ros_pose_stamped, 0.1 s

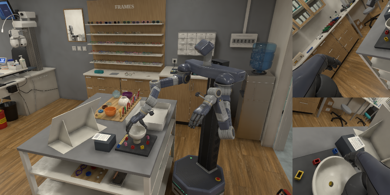R 685 -3 951, 0 0 -100, 96 -29 0, 96, tips 16 -24 117, 21 113 121, 4 110 124, -12 105 122, -28 103 103. L 416 290 1063, 22 3 -98, -96 -17 -22, 96, tips 15 12 123, 21 -106 124, 4 -106 125, -13 -107 122, -28 -104 102. Base. Camera 1243 1047 1688, -48 -79 -38, -85 53 -2
right_pose: {position: {x: 0.6846, y: -0.0034, z: 0.9515}, orientation: {x: -0.804, y: -0.595, z: 0.002, w: 0.000}}
right_gripper: {position: 0.0960}
right_thumb: {thumb_x: 0.0155, thumb_y: -0.0243, thumb_z: 0.1169}
right_index: {index_x: 0.0212, index_y: 0.1125, index_z: 0.1206}
right_middle: {middle_x: 0.0040, middle_y: 0.1099, middle_z: 0.1237}
right_ring: {ring_x: -0.0119, ring_y: 0.1051, ring_z: 0.1215}
right_little: {little_x: -0.0280, little_y: 0.1029, little_z: 0.1031}
left_pose: {position: {x: 0.4162, y: 0.2901, z: 1.0630}, orientation: {x: -0.760, y: 0.641, z: -0.074, w: 0.082}}
left_gripper: {position: 0.0960}
left_thumb: {thumb_x: 0.0150, thumb_y: 0.0120, thumb_z: 0.1231}
left_index: {index_x: 0.0211, index_y: -0.1057, index_z: 0.1242}
left_middle: {middle_x: 0.0040, middle_y: -0.1062, middle_z: 0.1253}
left_ring: {ring_x: -0.0125, ring_y: -0.1069, ring_z: 0.1215}
left_little: {little_x: -0.0282, little_y: -0.1044, little_z: 0.1022}
base: {forward: 0.0000, left: 0.0000, turn_left: 0.000}

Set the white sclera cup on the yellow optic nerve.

right_pose: {position: {x: 0.6877, y: -0.0043, z: 0.9506}, orientation: {x: -0.804, y: -0.595, z: -0.019, w: 0.014}}
right_thumb: {thumb_x: 0.0129, thumb_y: -0.0150, thumb_z: 0.1198}
right_index: {index_x: 0.0198, index_y: 0.0972, index_z: 0.1259}
right_middle: {middle_x: 0.0052, middle_y: 0.1025, middle_z: 0.1249}
right_ring: {ring_x: -0.0110, ring_y: 0.1010, ring_z: 0.1225}
right_little: {little_x: -0.0280, little_y: 0.1029, little_z: 0.1032}
left_pose: {position: {x: 0.4161, y: 0.2900, z: 1.0631}, orientation: {x: -0.760, y: 0.641, z: -0.073, w: 0.082}}
base: {forward: -0.0002, left: -0.0001, turn_left: 0.000}
